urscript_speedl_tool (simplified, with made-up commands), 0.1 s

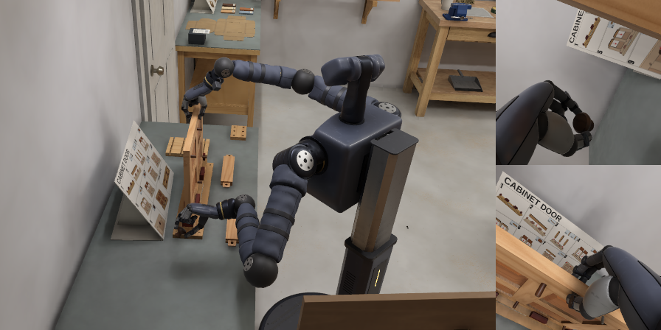R -157 908 1637, 0 100 0, -100 0 2, 18, tips 15 29 124, 24 62 125, 6 61 125, -10 43 56, -22 41 51. L -164 1110 1227, -61 69 -40, 79 51 -33, 16, tips 15 -25 124, 15 -67 125, 7 -45 63, -10 -42 56, -22 -42 51. Base. Camera 1268, 3 56 82, 100 -5 0

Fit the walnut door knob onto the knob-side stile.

right: speedl(in_tool([0.000, 0.000, 0.000, 0.00, 0.00, 0.00]), a=5)
right: rq_move(247)
right: set_thumb([0.000, 0.000, 0.000])
right: set_index([0.000, 0.000, 0.000])
right: set_middle([0.000, 0.000, 0.000])
right: set_ring([0.000, 0.000, 0.000])
right: set_little([0.000, 0.000, 0.000])
left: speedl(in_tool([0.122, -0.029, -0.188, 0.82, -0.05, -0.11]), a=5)
left: rq_move(254)
left: set_thumb([0.000, 0.000, 0.000])
left: set_index([0.000, 0.000, 0.000])
left: set_middle([0.000, 0.000, 0.000])
left: set_ring([0.000, 0.000, 0.000])
left: set_little([0.000, 0.000, 0.000])
set_base([0.000, 0.000, 0.00])
